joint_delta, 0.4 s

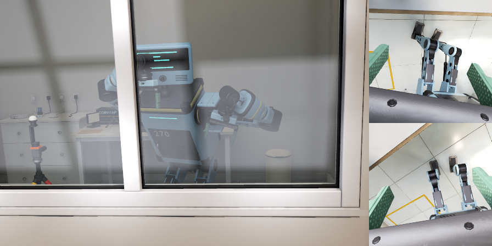R joints 148 -3 -68 71 -70 116 -96, 427 65 407, 0 0 -100, 0 -100 0, 110. L joints 97 81 -37 111 117 -112 51, 380 405 260, -10 -30 -95, 23 -93 27, 110. Torso joints 327. Base. Camera 1977 1071 643, -87 -46 -17, -46 89 -4

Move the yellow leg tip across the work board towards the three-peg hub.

L650386349530441500554500
